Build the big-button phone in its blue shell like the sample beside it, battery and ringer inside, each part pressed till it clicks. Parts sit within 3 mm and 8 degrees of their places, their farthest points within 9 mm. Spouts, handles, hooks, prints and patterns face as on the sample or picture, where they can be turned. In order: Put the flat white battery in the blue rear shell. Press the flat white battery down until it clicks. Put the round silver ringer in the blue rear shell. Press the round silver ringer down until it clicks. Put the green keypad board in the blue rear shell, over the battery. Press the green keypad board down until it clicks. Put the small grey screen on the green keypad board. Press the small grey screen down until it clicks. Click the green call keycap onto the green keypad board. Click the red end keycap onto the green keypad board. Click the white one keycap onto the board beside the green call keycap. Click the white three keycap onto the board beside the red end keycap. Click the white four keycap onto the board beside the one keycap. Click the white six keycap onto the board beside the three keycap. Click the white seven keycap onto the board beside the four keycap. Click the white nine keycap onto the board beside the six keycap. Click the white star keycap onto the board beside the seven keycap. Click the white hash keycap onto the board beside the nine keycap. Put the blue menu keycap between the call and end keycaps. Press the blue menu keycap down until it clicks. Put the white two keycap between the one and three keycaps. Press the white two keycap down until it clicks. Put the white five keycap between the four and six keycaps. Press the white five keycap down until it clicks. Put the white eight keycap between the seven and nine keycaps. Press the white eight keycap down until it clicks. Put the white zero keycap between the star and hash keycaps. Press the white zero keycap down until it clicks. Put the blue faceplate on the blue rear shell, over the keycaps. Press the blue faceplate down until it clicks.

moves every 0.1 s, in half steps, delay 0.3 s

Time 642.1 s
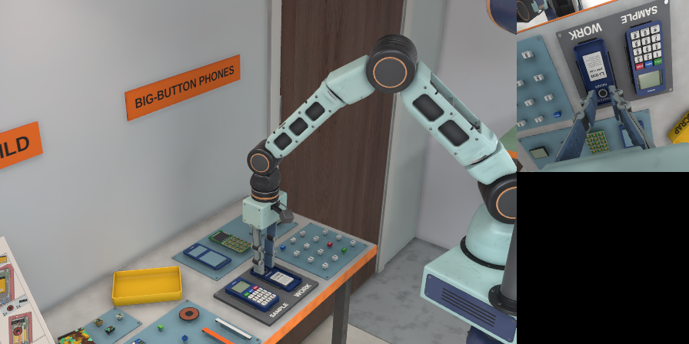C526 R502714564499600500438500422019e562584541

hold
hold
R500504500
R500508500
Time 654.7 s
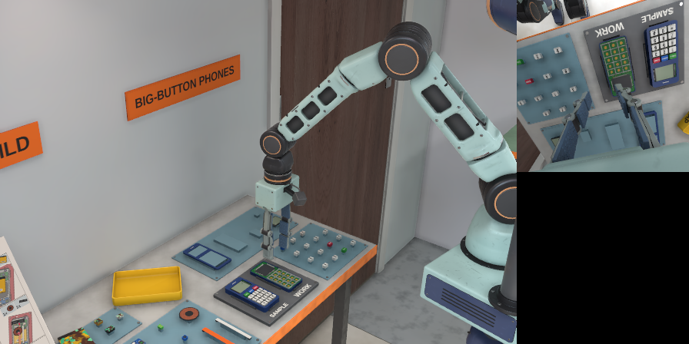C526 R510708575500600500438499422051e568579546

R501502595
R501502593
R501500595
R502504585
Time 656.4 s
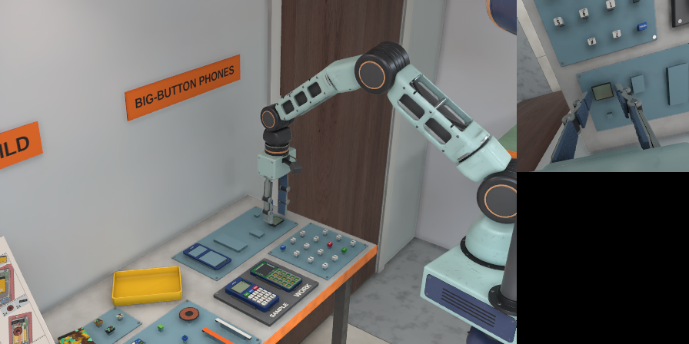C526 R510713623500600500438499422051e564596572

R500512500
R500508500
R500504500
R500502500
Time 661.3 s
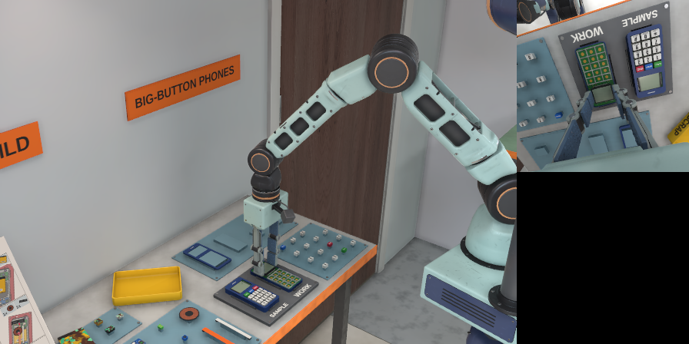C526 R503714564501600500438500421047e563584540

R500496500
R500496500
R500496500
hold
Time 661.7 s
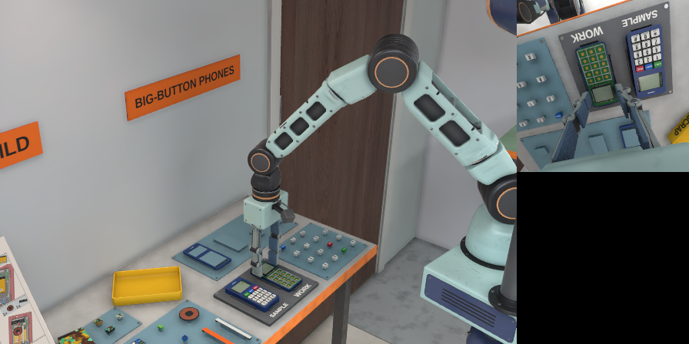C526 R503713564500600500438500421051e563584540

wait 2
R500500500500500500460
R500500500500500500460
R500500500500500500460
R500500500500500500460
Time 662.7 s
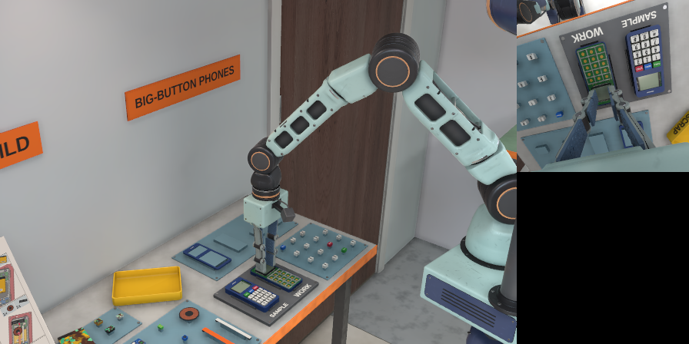C526 R503713564500600500438500421010e563584540

R500502500
R500506502
R500512502
R500522500
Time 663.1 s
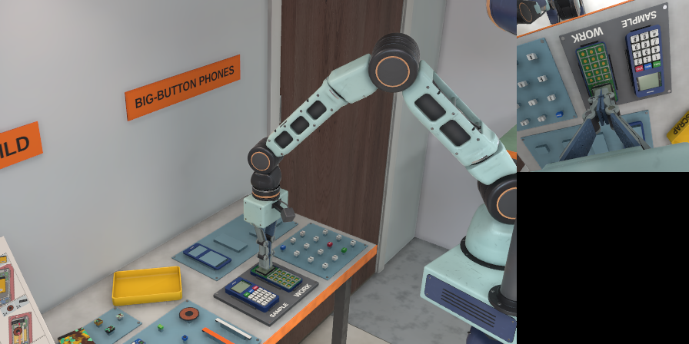C526 R503713564500600500438500421000e563584540

R500526498
R502534498498500500500
R502540498
R502542498
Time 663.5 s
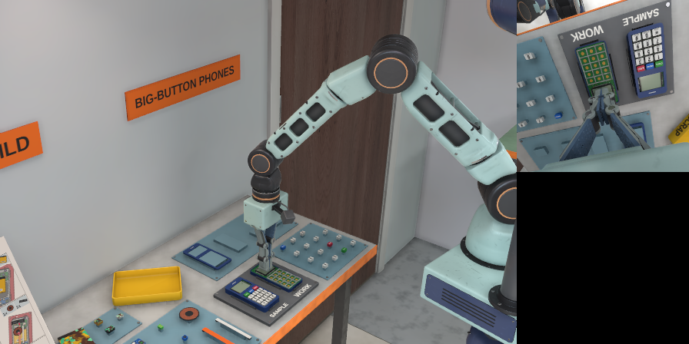C526 R503715564500600500438500421000e562585541

R502530498
R500506498
R500494498
R500492500
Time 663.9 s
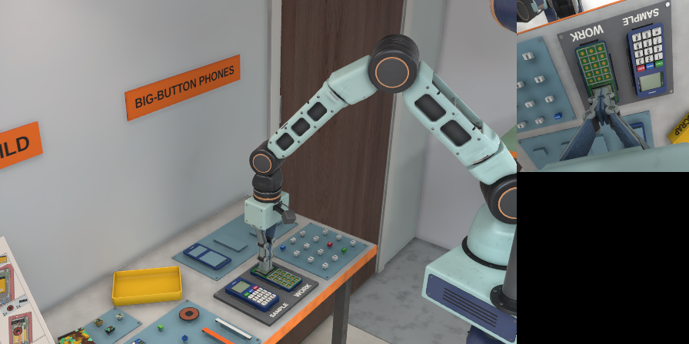C526 R503715564499600499438499421000e562585541

R500494500
hold
hold
R500486500500500500522
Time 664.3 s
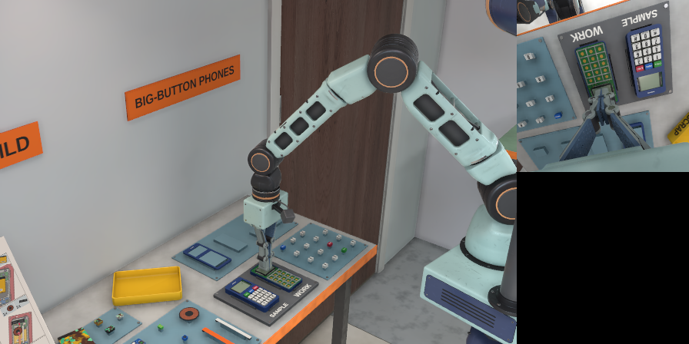C526 R503714564500600499438499421000e563584541

R505474503
R520472509
R541478518
R565486528
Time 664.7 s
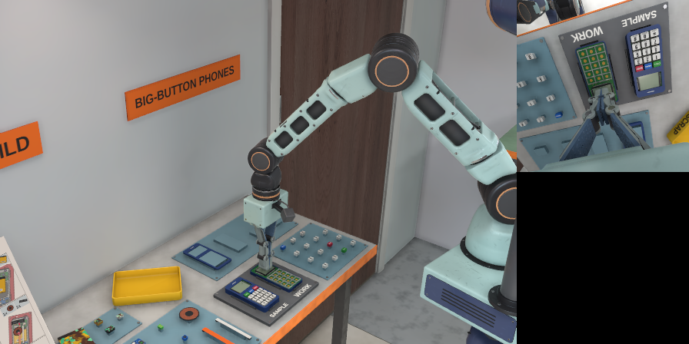C526 R503712564500600499438499421003e565582541

R581496536
R589500538
R589500538
R592500540
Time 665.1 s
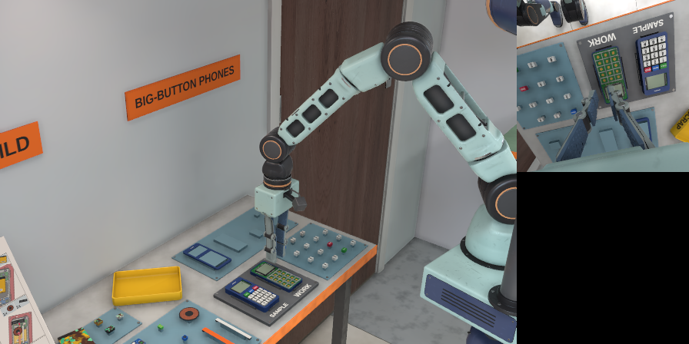C526 R514708568500600499438499421022e573576543

R590500540
R591500538
R587502537
R574508531
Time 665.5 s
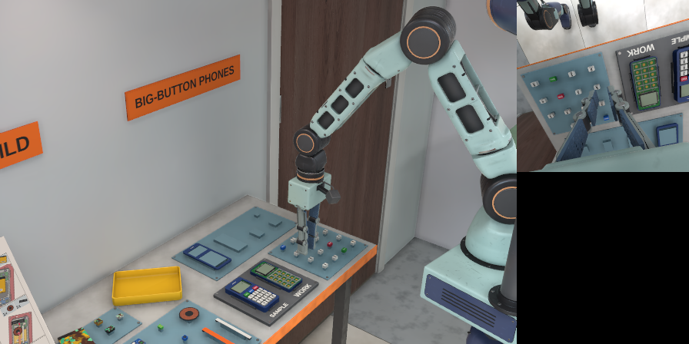C526 R533708577499600499438499421022e583570547

R556516523
R535524515
R518528509
R509524505
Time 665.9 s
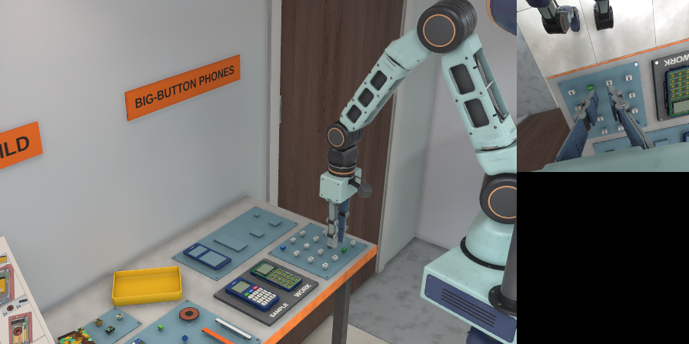C526 R551709584499600499438499421022e590567551

R502518502
R500510500
R500506500
hold
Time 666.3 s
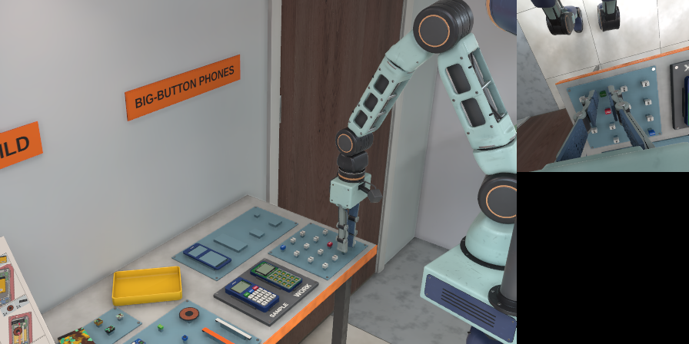C526 R554714586500600499438499421022e587569554

hold
hold
R498502500
hold
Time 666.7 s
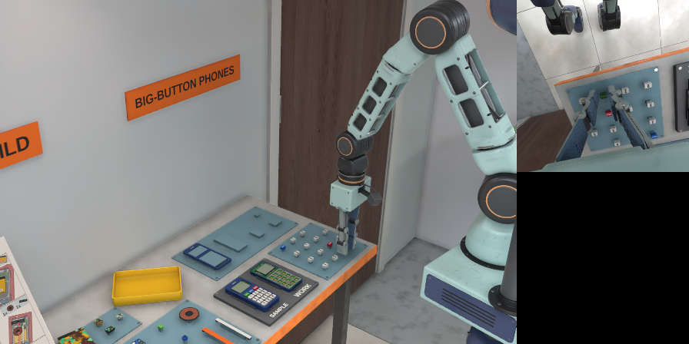C526 R554715586500600499438499421022e587570555

hold
hold
R500500500500500500478
hold
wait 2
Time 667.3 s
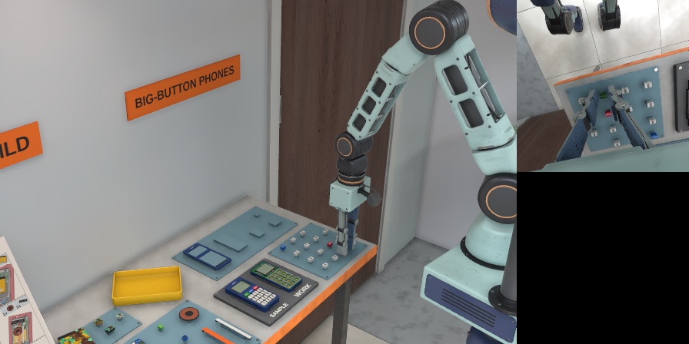C526 R554715586500600499438499421022e586570555

hold
hold
R500498500
R500482500
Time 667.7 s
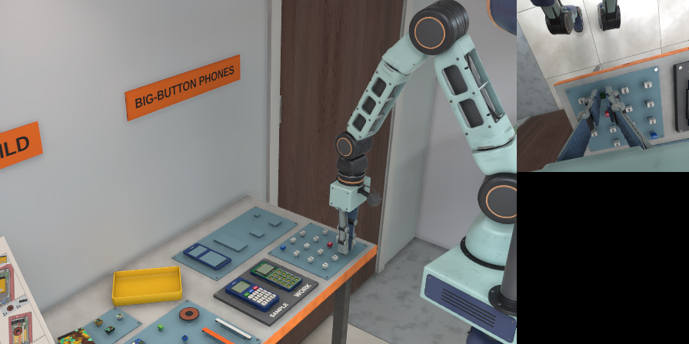C526 R554715586500600499438499421012e586570555

R495466497e516484473
R482462487e511486468
R464472475e502492473
R443486463
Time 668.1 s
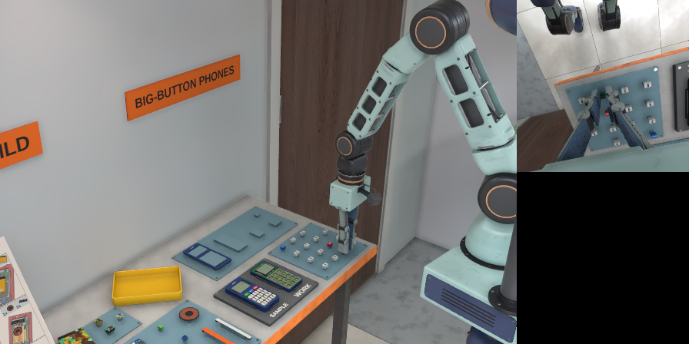C526 R554713586500600500438499421012e588568552

R425496451
R416500445
R418500444
R418500446500500502500
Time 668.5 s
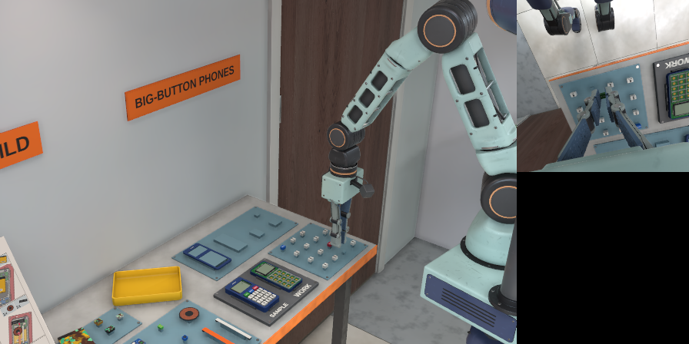C526 R545708580500600500438500421012e585568546

R418502446
R418502446
R421502448
R434506456
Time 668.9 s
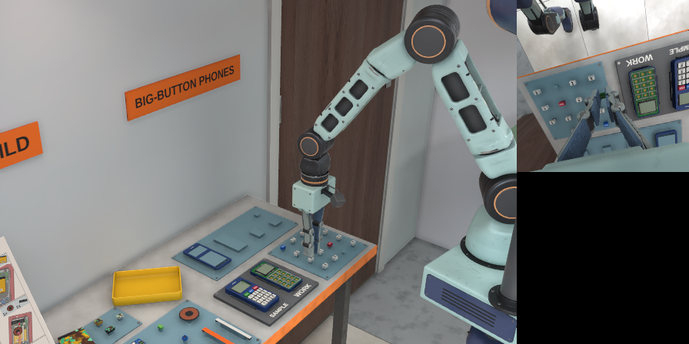C526 R526708568500600500438500421012e577572541

R450510466
R468512479
R482514491
R493510497
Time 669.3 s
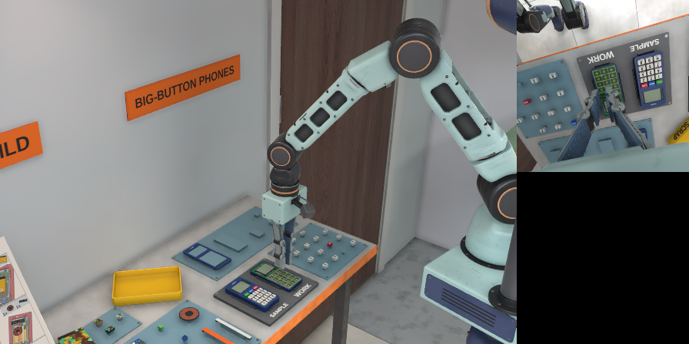C526 R511709557500600500438500421012e569578537

R498506500
hold
hold
hold
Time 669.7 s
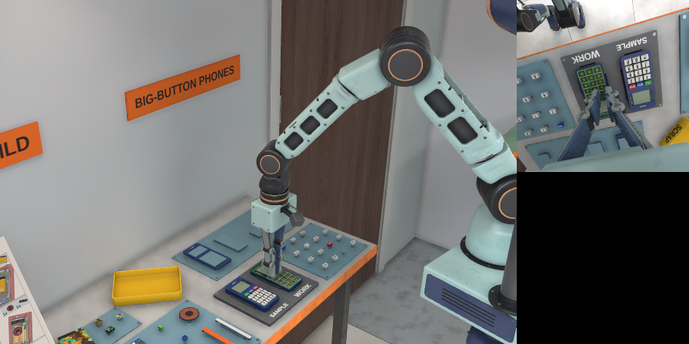C526 R507711555500600500438500421012e567579536

R500504500
R500510500
R500512500
R500510500
R500514500
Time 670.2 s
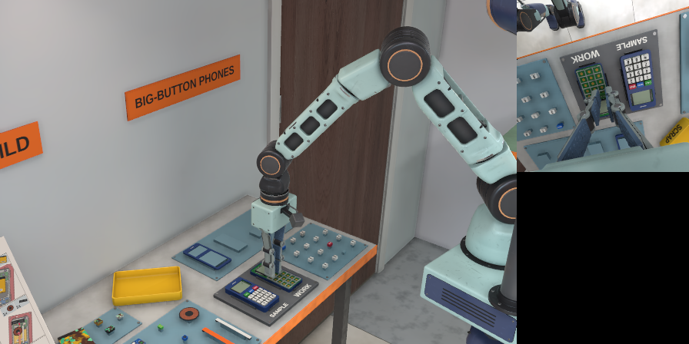C526 R507712555500600500438500421012e566580537

R500520500
R502528500
R502536500500500498500
R502538500
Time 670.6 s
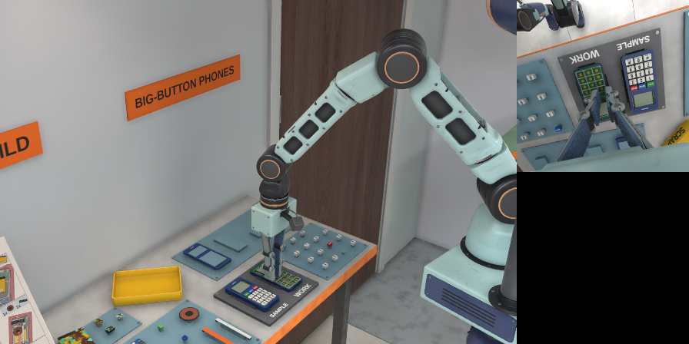C526 R507714555499600500438500421012e565581537

hold
R502522500
R500506500
R500504500
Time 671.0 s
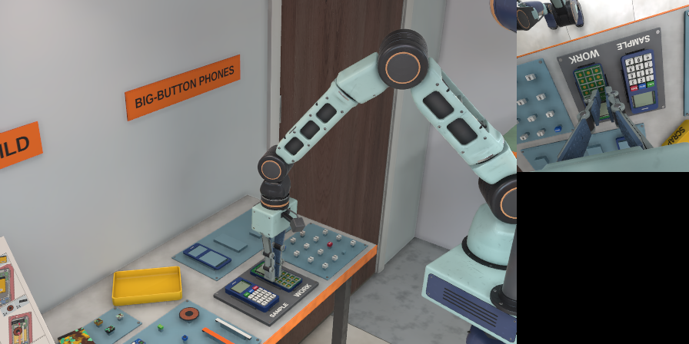C526 R507714555499600500438499421012e565581537

R500502500
hold
hold
R500502500500500500510
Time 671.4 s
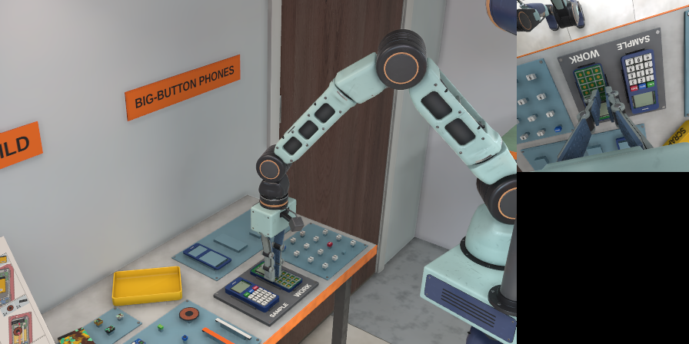C526 R507714555500600500438500421012e566581537

hold
hold
hold
R500494502
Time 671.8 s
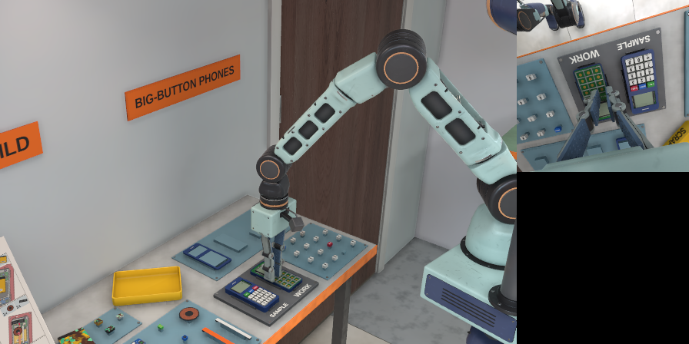C526 R507714555500600500438500421022e566581537

R502480502
R509470509
R522472521
R539482538
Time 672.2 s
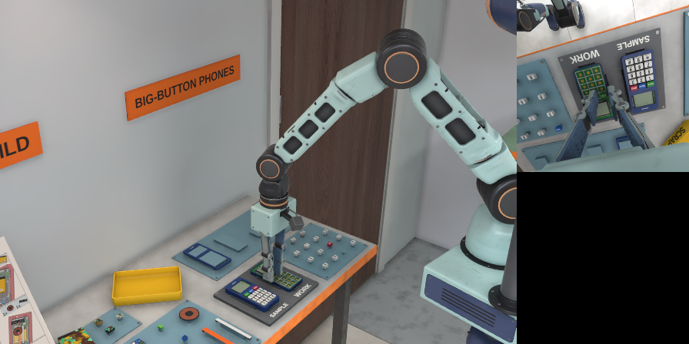C526 R508712555500600500438500421022e567580537

R553492554
R565496564
R567500566
R567500564
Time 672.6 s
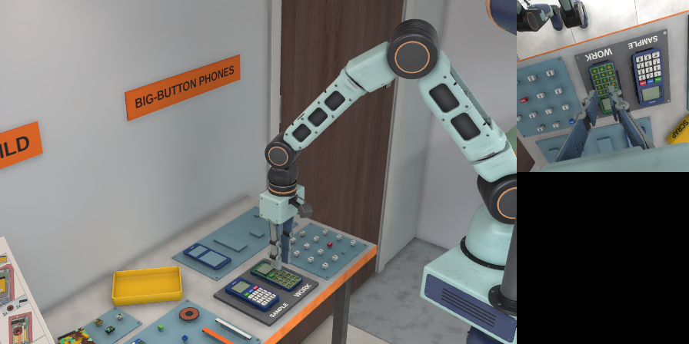C526 R515708563500600500438500421022e573575540

R569500566
R568500568e526490524
R567500566e522492523
R560504557
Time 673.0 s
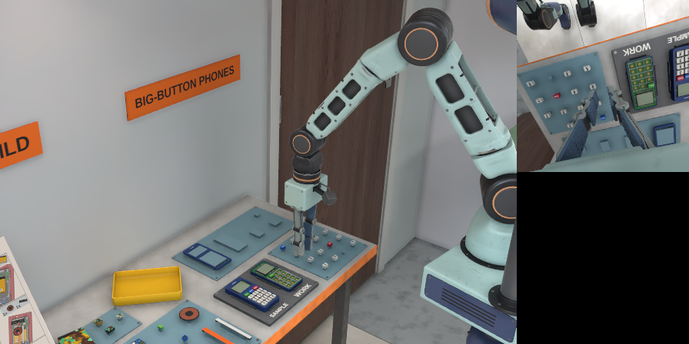C526 R530708577499600500438499421022e580572547

R548514547
R533522531
R519526519
R510526511
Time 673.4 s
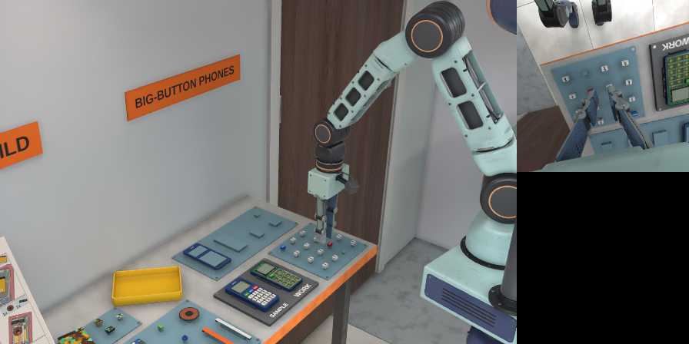C526 R543709590499600499438499421022e584571553

R503522504
R500514500
R500508498
hold
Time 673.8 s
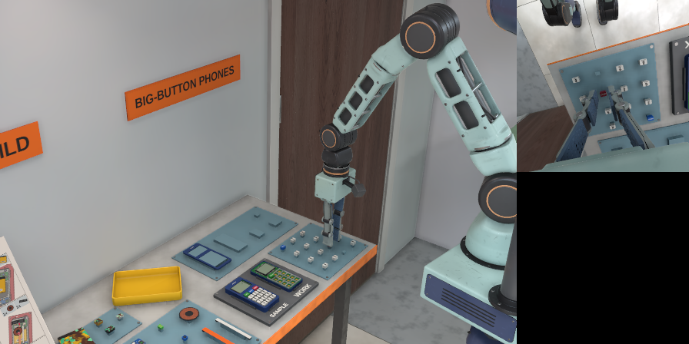C526 R546714593500600500438500421022e582573556

hold
hold
R500500500500500500478
hold
hold
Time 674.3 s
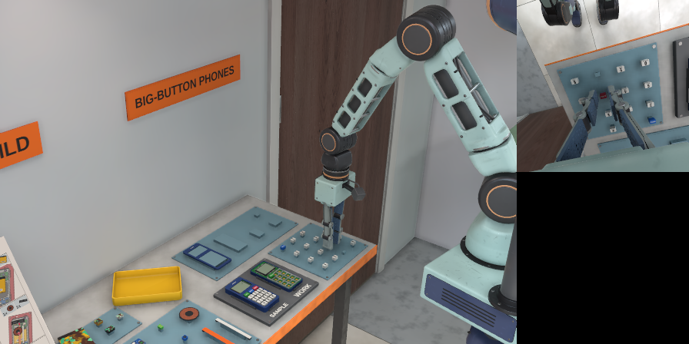C526 R546715593500600500438500421022e581573557

hold
hold
hold
R500490500
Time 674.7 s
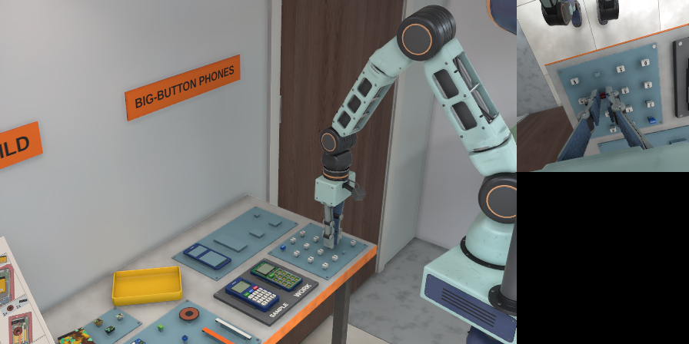C526 R546715593500600500438500421012e581573557

R498474500
R491464491
R476466478
R459478462
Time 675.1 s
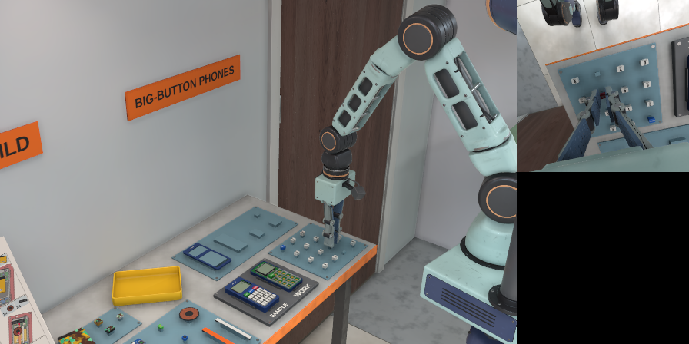C526 R546713593500600500438500421012e582572556

R440490445
R428498433
R426502431
R428502433
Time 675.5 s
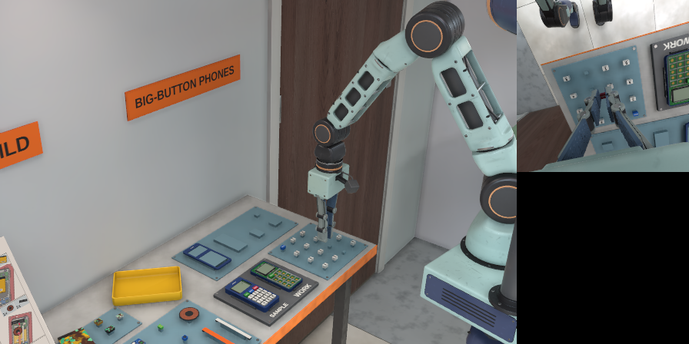C526 R537707585500600500438500422012e582571550

R428500433
R435502438
R449510449
R464512467
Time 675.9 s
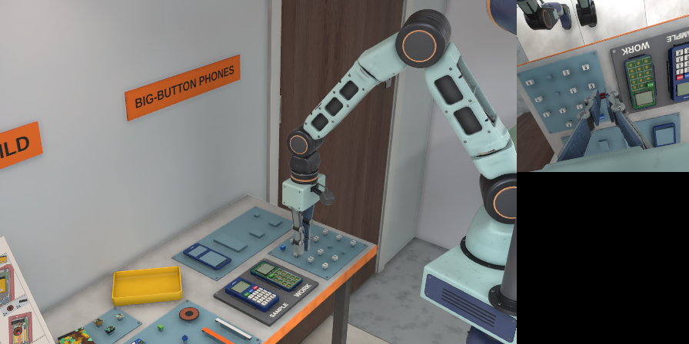C526 R521708570500600500438500421012e575574543

R478514479
R489512492
R495508497
R500504500
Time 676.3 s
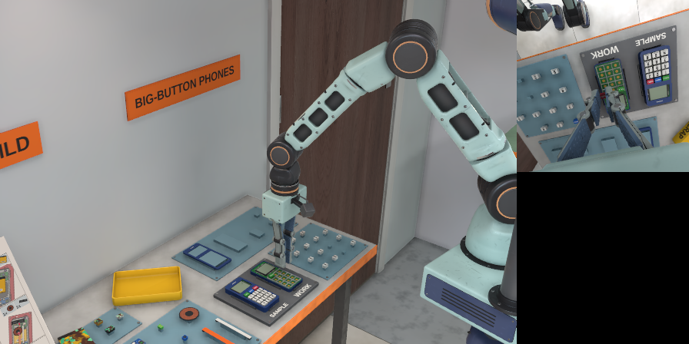C526 R513710562500600500438500421012e570577540

hold
hold
hold
R500504502
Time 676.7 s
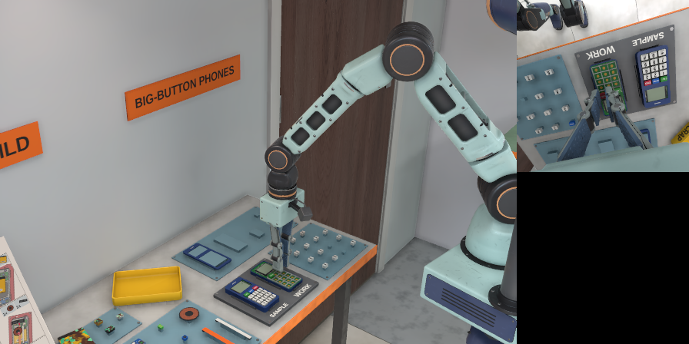C526 R512711561500600500438500421012e569578540

R500508502
R500510502
R500512500
R502516500
R502518500
